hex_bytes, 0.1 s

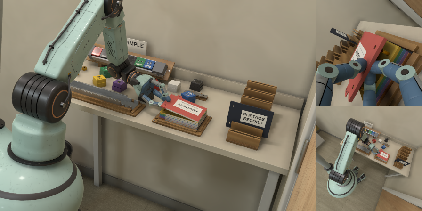R 77 637 1155, 76 24 -60, -21 97 11, 0, tips 0 -12 146, 5 4 144, -5 4 145. Base. Camera 698, 4 49 87, 100 -7 0

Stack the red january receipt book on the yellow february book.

800800800800800800FFF8007188A78E589B8F070489D90D800800800
